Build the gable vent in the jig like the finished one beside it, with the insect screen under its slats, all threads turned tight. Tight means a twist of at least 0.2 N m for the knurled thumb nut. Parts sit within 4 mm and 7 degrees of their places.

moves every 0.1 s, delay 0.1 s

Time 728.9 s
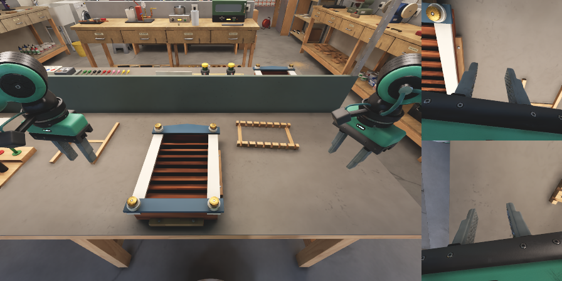C544 R586588325500600500462500593046e657540265 L416586325500600500401500511043e344548269 E500544

hold
hold
hold
hold
hold
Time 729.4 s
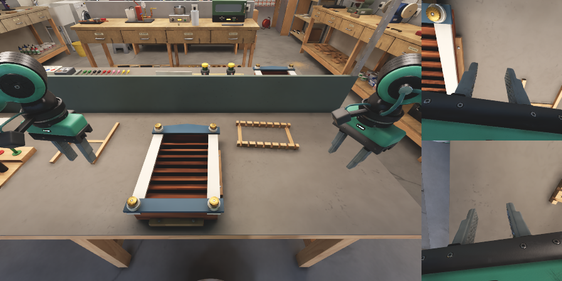C544 R586588325500600500462500593046e657540265 L416586325500600500401500511043e344548269 E500544

hold
hold
hold
hold
hold
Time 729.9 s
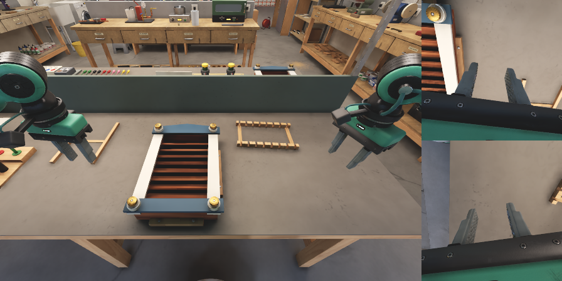C544 R586588325500600500462500593046e657540265 L416586325500600500401500511043e344548269 E500544

done
